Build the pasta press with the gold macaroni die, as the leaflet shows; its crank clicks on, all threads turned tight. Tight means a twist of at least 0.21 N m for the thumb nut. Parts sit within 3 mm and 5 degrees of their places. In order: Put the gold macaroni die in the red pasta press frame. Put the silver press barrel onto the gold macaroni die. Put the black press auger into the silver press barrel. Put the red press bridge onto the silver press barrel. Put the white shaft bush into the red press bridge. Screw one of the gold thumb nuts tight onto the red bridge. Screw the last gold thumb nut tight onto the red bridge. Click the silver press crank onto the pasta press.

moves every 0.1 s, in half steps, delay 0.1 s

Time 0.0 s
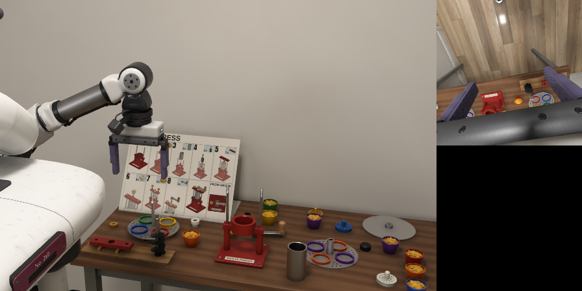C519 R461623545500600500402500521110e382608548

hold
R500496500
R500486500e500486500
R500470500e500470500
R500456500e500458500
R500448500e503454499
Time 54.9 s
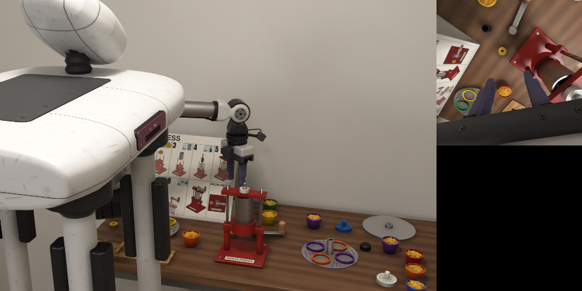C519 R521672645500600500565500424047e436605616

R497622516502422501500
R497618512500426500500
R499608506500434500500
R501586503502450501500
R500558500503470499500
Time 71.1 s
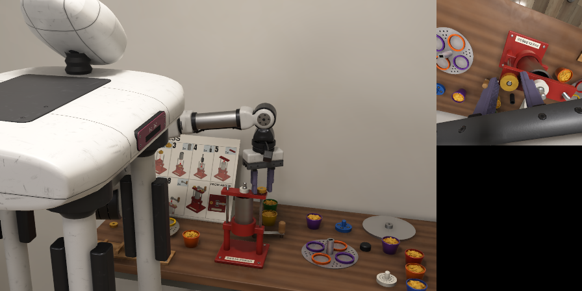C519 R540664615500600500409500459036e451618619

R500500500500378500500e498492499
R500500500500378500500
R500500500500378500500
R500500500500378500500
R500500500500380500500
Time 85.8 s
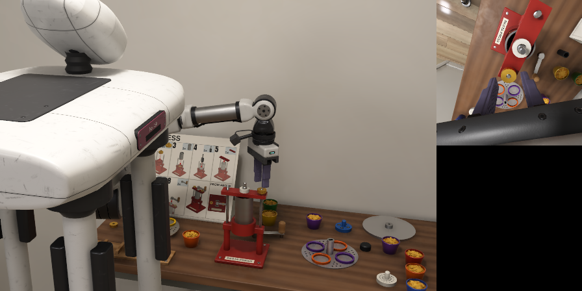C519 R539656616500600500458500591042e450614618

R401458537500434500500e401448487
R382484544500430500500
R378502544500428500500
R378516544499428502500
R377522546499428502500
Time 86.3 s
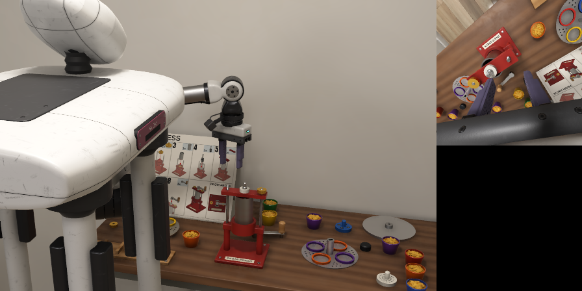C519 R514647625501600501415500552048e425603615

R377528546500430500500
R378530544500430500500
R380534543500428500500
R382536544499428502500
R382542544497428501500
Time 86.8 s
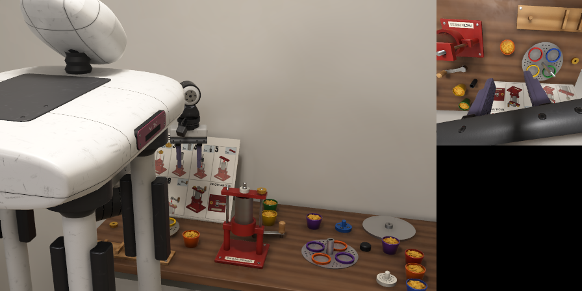C519 R481654637500600501401500489048e397606605

R382544544500430500500
R385550543500430500500
R387552542500430500500
R390560541500428500500
R393568540502428501500
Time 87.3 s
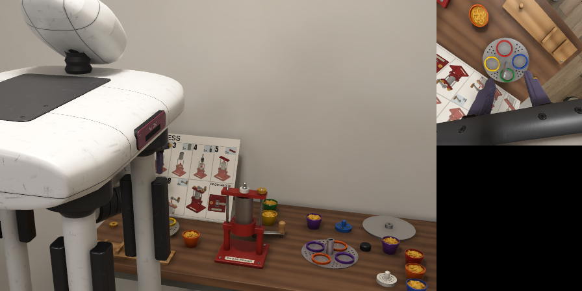C519 R451667648501600500428500431048e380610593

R401578537501428503500
R406586535499430502500
R418596532500430500500
R430606526500430500500
R450608519502434501500
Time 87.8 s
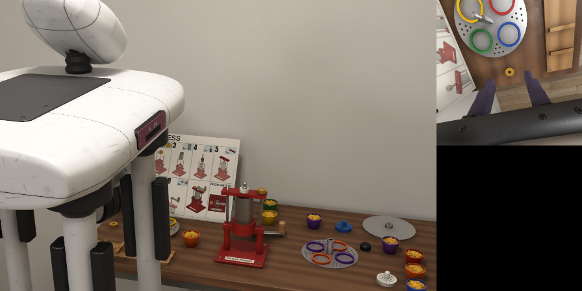C519 R425688658500600500485500401048e372620586

R468600512502442501500
R484578506502462501500
R495552502502480501500
R500526500500492500500
R500508500
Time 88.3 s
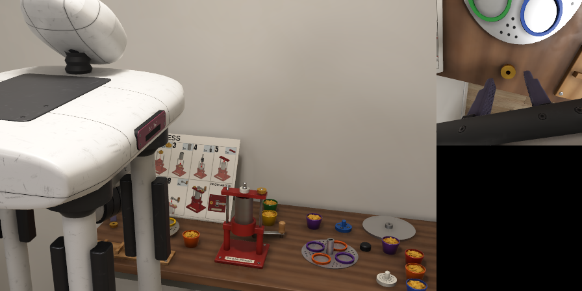C519 R417711661500600500528500404048e371631586

hold
hold
hold
R503512503
R503526503
R503534503
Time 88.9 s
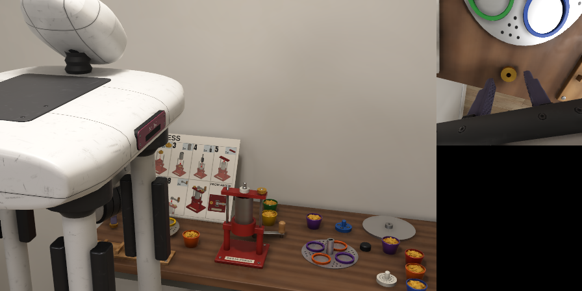C519 R417714661500600500529500404048e371632587

R502532501502500501460
R500522500502500501460
R500510500500500500460
hold
hold
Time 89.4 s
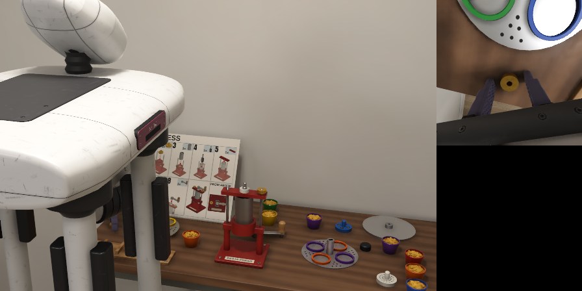C519 R417719661500600500529500404042e372635587

R500500500500500500465
hold
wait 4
R500480500500496500500
R501456498500490500500
R508428497500472500500
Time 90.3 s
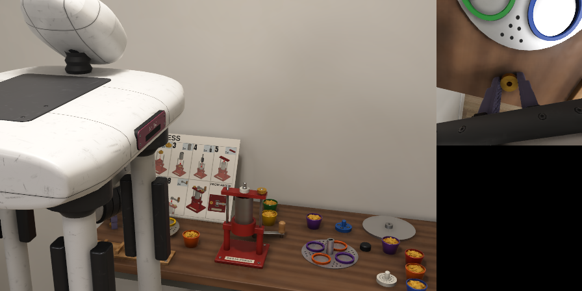C519 R417718661500600500530500405026e372634587

R517408492500454500500
R537396486500440500500
R554394478498432499500
R572402471498430499500
R583412467498430499500
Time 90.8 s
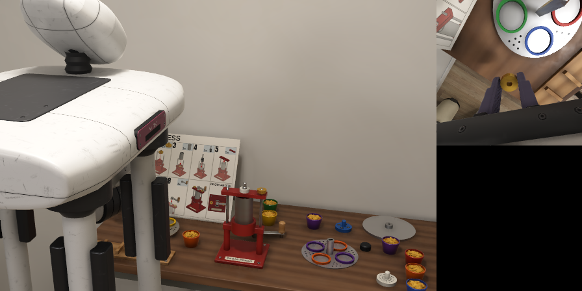C519 R424694659500600501567500426026e372621587

R591422464499430502500
R594430461500430500500
R599436459498430499500
R604442458498430499500
R606448457500430500500e552458532
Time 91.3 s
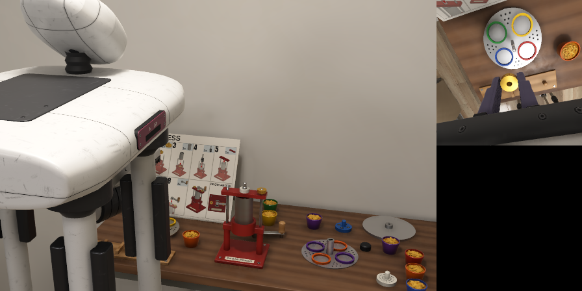C519 R448674649500600500598500479026e379607591

R606452457500430500500e557466534
R607454456500430500500e557484539
R609456456500430500500e561500545
R611460457501430498500e568498543
R611462457500430500500e577496543
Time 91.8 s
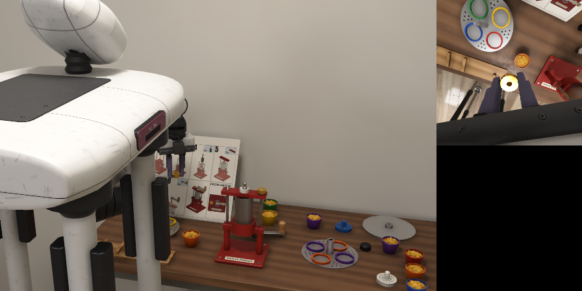C519 R477661637499600500591500541026e394600601

R610462455500430500500e587494541
R610466455500430500500e589480531
R601478459500436500500e588468519
R591488464501444498500e579472513
R563504476501462498500
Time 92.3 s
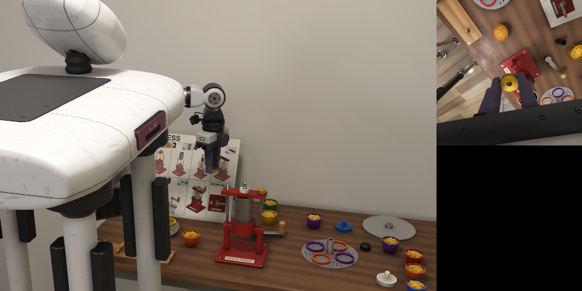C519 R505652626499600500551500586026e417595610

R537516486500482500500
R513514495500494500500
hold
R500500500
hold
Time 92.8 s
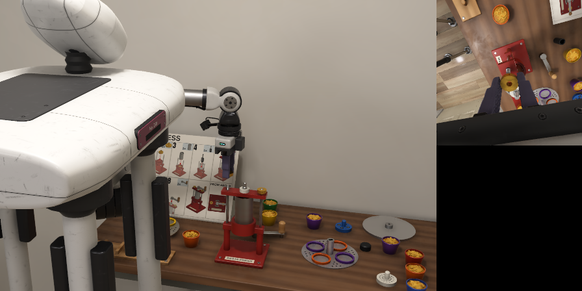C519 R515654622500600501534500594026e425594611

R500504500498498499500
R498516499498488499500
R498530499500478500500
R498534499500480500500
R501530498500488500500
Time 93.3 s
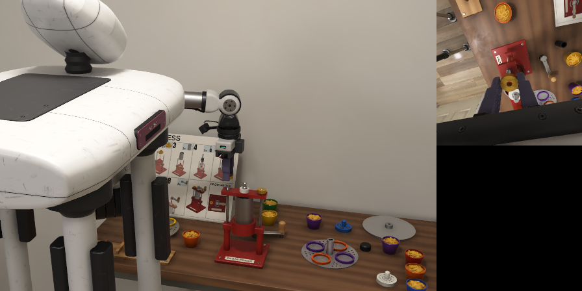C519 R515657622500600500526500596026e425595611

R500528500
R500524500500506500500
R500516500501546498500
R501506503501590498500
R501504503500612500500
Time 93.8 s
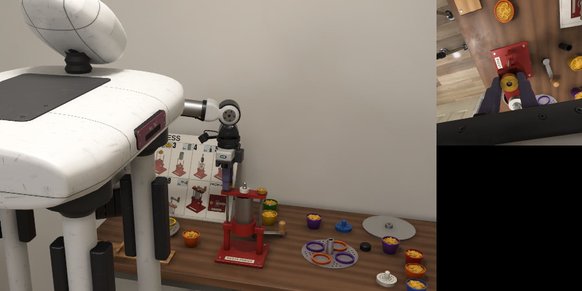C519 R514664622500600500533500594026e425598613

R501504503500616500500
R501504503500618500500
R504504502501618498500e500538511
R504504502501618498500
R504504502500618500500
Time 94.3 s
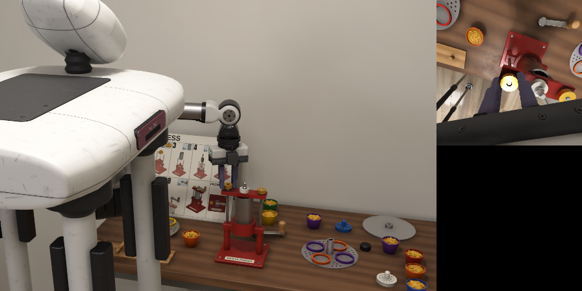C519 R515664622500600500598500520026e425606615

R502504501500618500500
R502504501501616498500
R502504501500616500500
R502504501500618500500
R502502501498618499500
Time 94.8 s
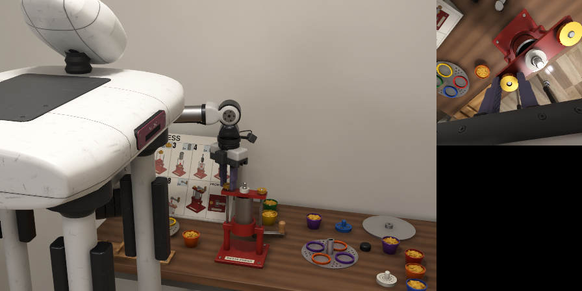C519 R515664622500600500567500425026e425612617

R502502501498618499500e502530505
R502502501500618500500
R502502501500618500500
R502502501498618499500
R502502501498618499500
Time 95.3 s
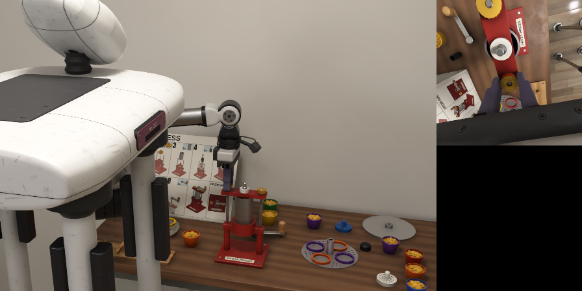C519 R515664621500600500468500405026e426617618

R500502500500616500500
R500502500500616500500e500500500
R499502502500618500500e495486498
R499504502500618500500
R501502503500618500500
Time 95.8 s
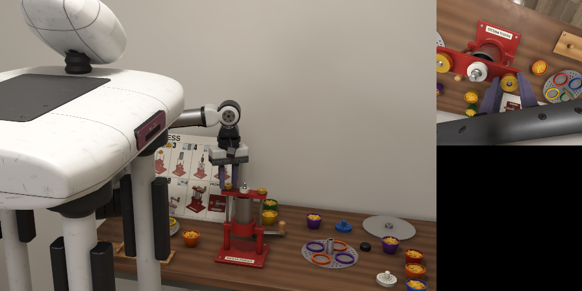C519 R515664621500600500402500481026e426618618

R501502503500618500500
R501502503500618500500
R501502503500616500500
R501502503500616500500
R501502503500610500500
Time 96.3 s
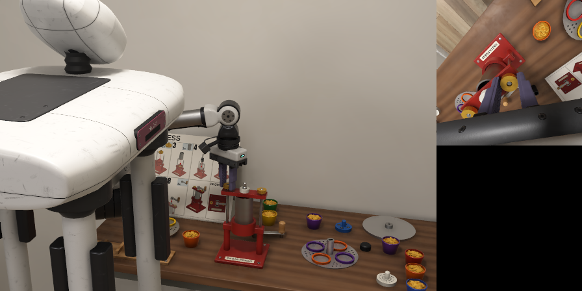C519 R514664621500600500434500575026e426621618

R501502503500572500500
hold
R501502503500506500500
hold
hold
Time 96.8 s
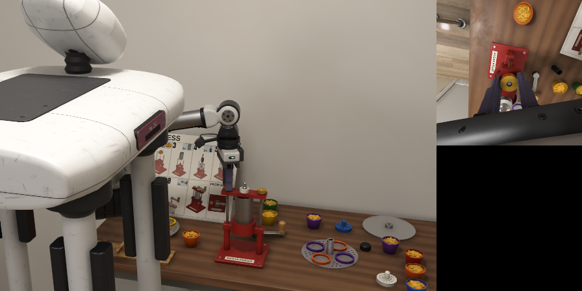C519 R514664621500600500481500598026e426623618

R501502503500494500510
R501502503500480500500
R502502501500442500500
R502502501500404500500e493462495
R500500500500384500500
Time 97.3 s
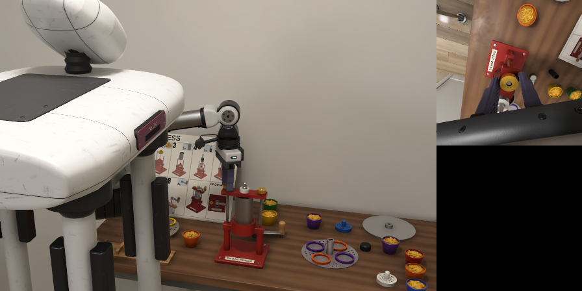C519 R515664622500600500463500593036e426622618

R498498499500380500500
R500500500500380500500
R502500501500380500500
R500500500500380500500
R500498500500380500500
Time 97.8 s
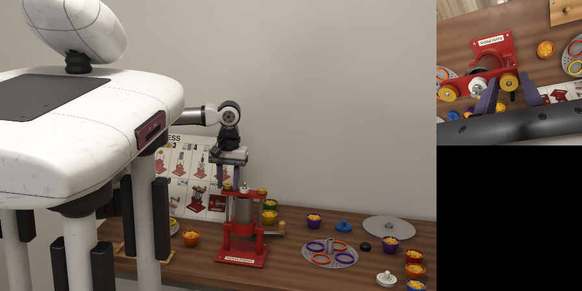C519 R515664622500600500401500512036e425614617

R500500500500378500500
R500500500500378500500
R500500500500380500500e495484496
R500500500500380500500
R500500500500380500500
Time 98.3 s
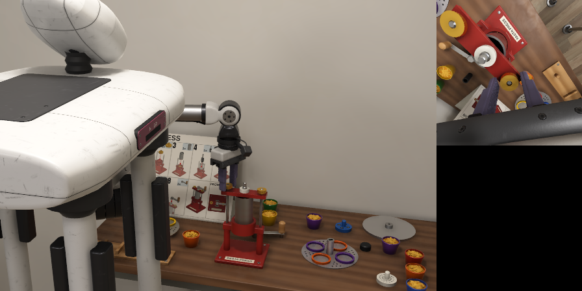C519 R515664622500600500443500418036e425608616

R500500500500380500500
R500500500501380498500
R500500500500380500500
R500500500500380500500e502482495
R502500501500378500500e500500500
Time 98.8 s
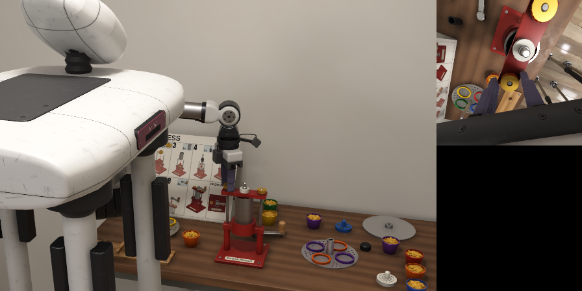C519 R515664622500600500547500412036e425600614

R500500500500378500500e498512504
R500500500500380500500
R500500500500380500500e501496498
R500500500500380500500e499506502
R500500500500380500500
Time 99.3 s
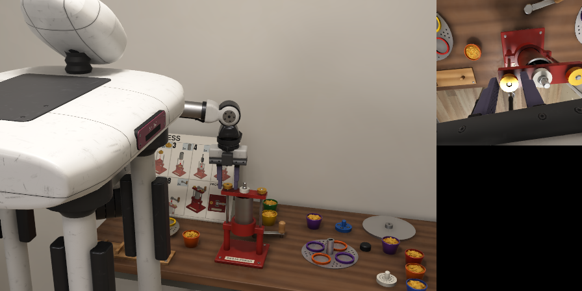C519 R515664622500600500600500501036e425600613

R500500500500380500500e502502501
R500500500499380502500e502502501
R500500500499386502463
R500500500500416500500
R501500498500458500500e501494498
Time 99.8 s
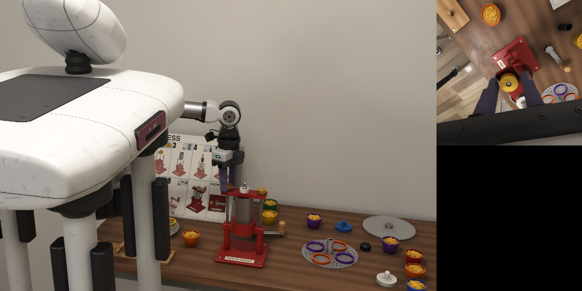C519 R515664622500600500547500588036e425599613

R500500500500526500500
R502500501500582500500
R502500501500610500500
R502500501500616500500
R501500503500618500500
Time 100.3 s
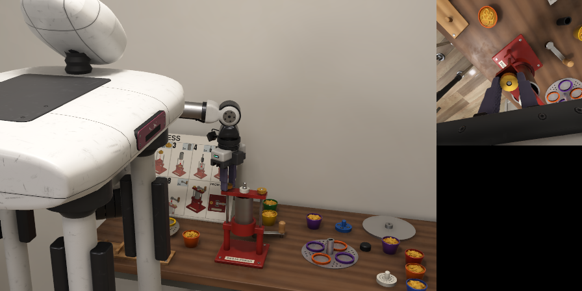C519 R515664621500600500570500571026e425602614

R501500503500618500500
R501500503500618500500
R502500501500618500500e499532508
R502500501500618500500
R502498501500618500500
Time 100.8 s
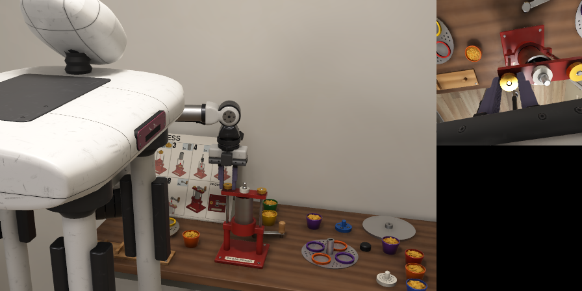C519 R515664621500600500597500474026e425609616

R502498501500618500500
R502498501500618500500
R502498501500618500500
R504498502500618500500
R504498502500618500500
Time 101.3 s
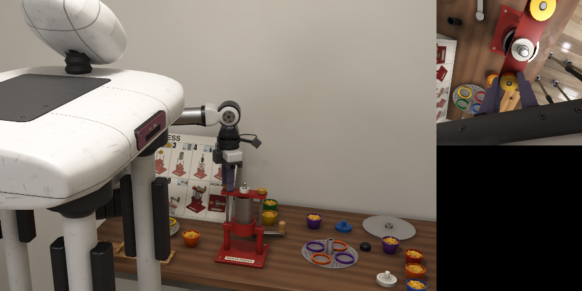C519 R515664621500600500525500403026e425615617

R502498501498618499500
R502498501498618499500
R502498501498618499500e503524503
R502498501500616500500
R502498501500616500500e498494499
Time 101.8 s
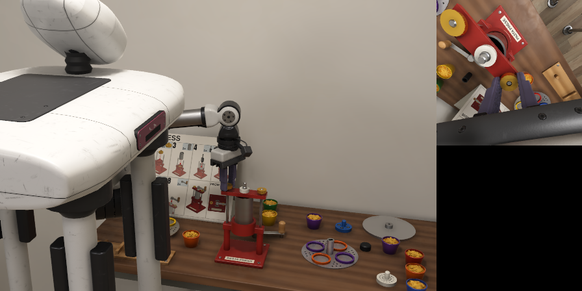C519 R515665622500600500429500430026e426619618

R502498501498618499500e501484498
R502498501500618500500
R502498501500618500500
R502498501500618500500
R502498501500616500500
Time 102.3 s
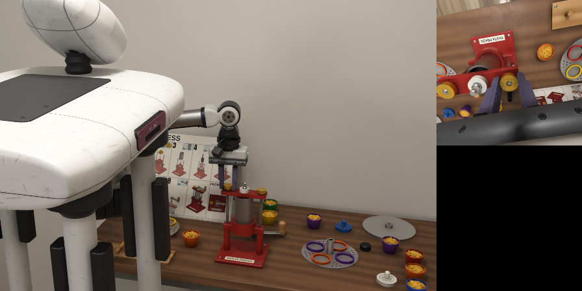C519 R515665622500600500404500527026e426620618

R502498501500616500500
R502498501500618500500
R502498501500610500500
R502498501500570500500
R502496501500528500500
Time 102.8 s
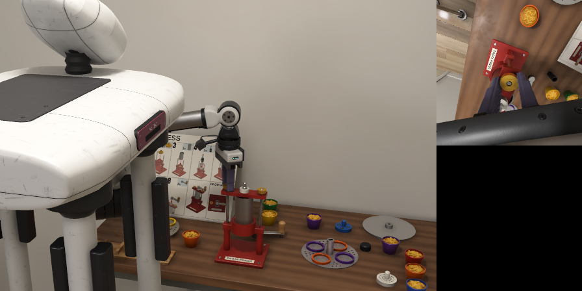C519 R515665622500600500474500597026e426623618

hold
hold
R502496501500494500510
R502496501500482500500
R502496501500442500500
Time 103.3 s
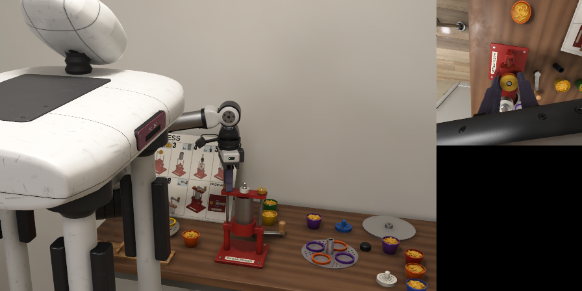C519 R515665622500600500485500599026e427623618

R500498500500402500500e492456494
R500502500500382500500
R498500499500380500500
R500500500500378500500
R499500502500378500500
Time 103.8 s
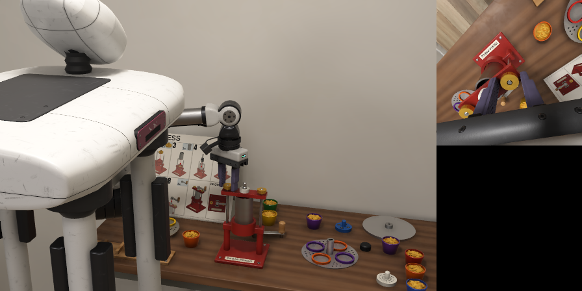C519 R515664622500600500418500557036e426616617

R500500500500378500500
R500498500500378500500
R500500500500378500500
R500500500501380498500
R500500500500380500500e497488497
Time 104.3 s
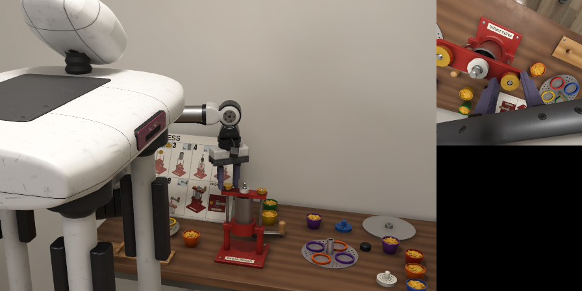C519 R515664622500600500412500452036e425610616

R500500500500378500500
R500500500500378500500
R500500500500378500500
R500500500500380500500
R500500500500380500500
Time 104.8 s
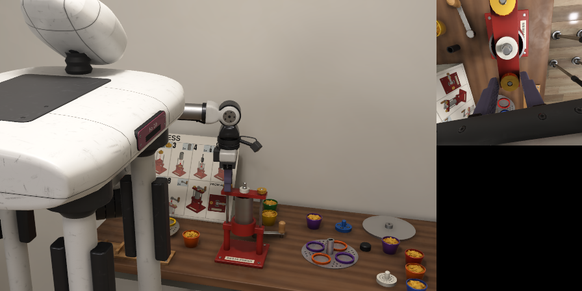C519 R515664622500600500503500400036e425604615

R500498500500378500500e501480494
R500500500500378500500e499492497
R500500500500378500500e498512504
R500500500500378500500
R500500500500378500500e500500500
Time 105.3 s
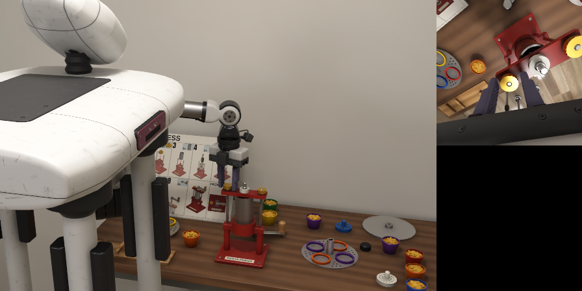C519 R515664622500600500590500457036e425600614

R500500500500380500500e499506502
R501500498500380500500
R500500500500378500500e502502501
R500498500499378502500e501506503
R500500500499384502463
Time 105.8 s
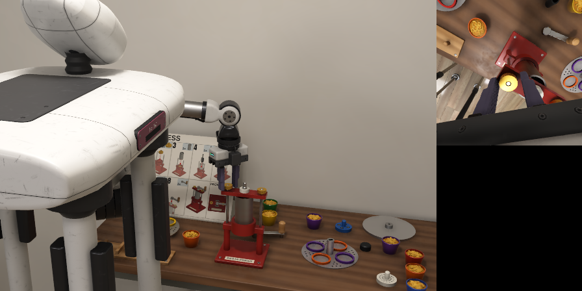C519 R515664622500600500579500561036e425600613

R500500500500416500500
R500500500500460500500
R500500500500526500500
R499500502500582500500
R499500502500610500500
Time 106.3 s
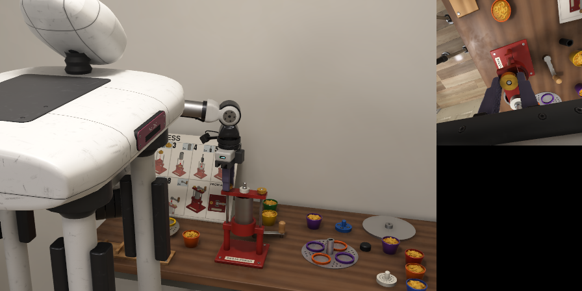C519 R515664621500600500539500592026e425599613

R499500502500616500500e497536512
R501500503501618498500
R501500503501618498500
R501500503501618498500
R501500503501618498500
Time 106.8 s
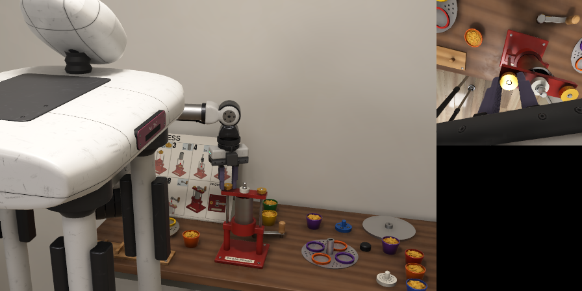C519 R515664621500600500599500515026e425607615

R501500503501618498500
R503500503501616498500
R503500503501616498500
R503500503501618498500e502528505
R503500503501618498500
